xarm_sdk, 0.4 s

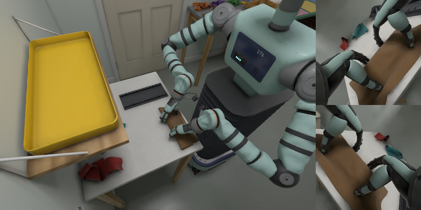R 423 -26 15, -4 14 -99, 97 24 0, 73, tips 13 -3 104, 18 82 106, 3 82 106. L 421 74 15, -3 -14 -99, -97 24 0, 73, tips 13 3 105, 18 -82 105, 3 -82 105. Base. Camera 676 338 709, -26 -54 -80, -92 40 3
right.set_servo_cartesian([423.4, -25.6, 14.9, -179.9, -8.3, 104.0])
right.set_gripper_position(767)
right.move_thumb(12.7, -3.2, 104.5)
right.move_index(18.1, 82.1, 105.5)
right.move_middle(3.4, 82.3, 105.5)
left.set_servo_cartesian([421.5, 74.1, 14.7, -179.8, -8.2, -103.7])
left.set_gripper_position(766)
left.move_thumb(12.6, 3.0, 104.7)
left.move_index(18.0, -82.2, 105.4)
left.move_middle(3.3, -82.4, 105.5)
base.move(0.0, 0.0, 0.0)

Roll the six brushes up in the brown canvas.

right.set_servo_cartesian([423.5, -25.6, 15.1, -179.9, -8.3, 104.0])
right.set_gripper_position(647)
right.move_thumb(12.8, 4.0, 104.6)
right.move_index(18.1, 76.0, 105.6)
right.move_middle(3.4, 76.5, 105.5)
left.set_servo_cartesian([421.4, 74.2, 14.7, -179.7, -8.3, -103.6])
left.set_gripper_position(657)
left.move_thumb(12.7, -2.2, 104.8)
left.move_index(17.9, -75.3, 105.4)
left.move_middle(3.3, -75.7, 105.5)
